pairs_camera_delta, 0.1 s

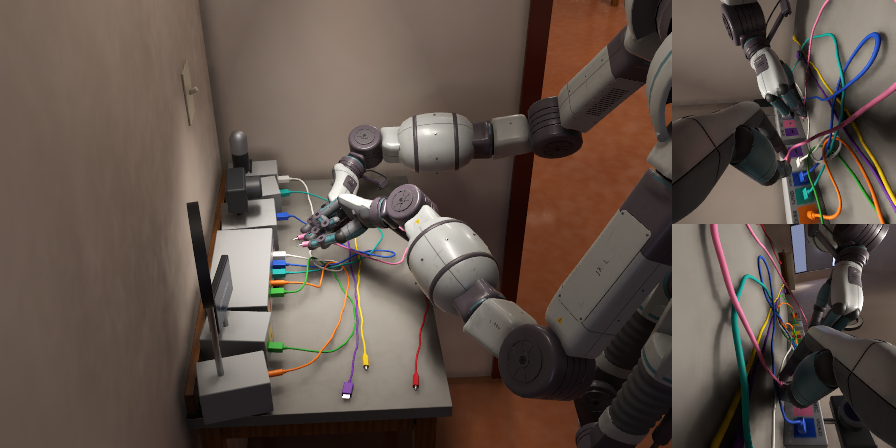R -61 18 1854, -72 67 20, 8 36 -93, 0, tips 16 45 153, 24 72 156, 9 55 93. L -45 33 1710, -81 55 20, 25 63 -73, 0, tips 19 -44 153, 24 -70 155, 9 -55 83. Base. Camera 1084, -4 -82 -57

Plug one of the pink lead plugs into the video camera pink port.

R: position x=-1 y=+4 z=+1 rotation rx=-0.2 ry=+0.1 rz=-0.5 thumb thumb_x=+6 thumb_y=+9 thumb_z=-2 index index_x=+2 index_y=-11 index_z=-3 middle middle_x=+0 middle_y=+0 middle_z=-3 | L: position x=-1 y=+0 z=+0 rotation rx=+0.0 ry=-0.1 rz=+0.0 thumb thumb_x=+1 thumb_y=-7 thumb_z=-2 index index_x=+1 index_y=+6 index_z=-2 middle middle_x=+0 middle_y=+0 middle_z=+0 | base forward=+0 left=+0 turn_left=+0.0
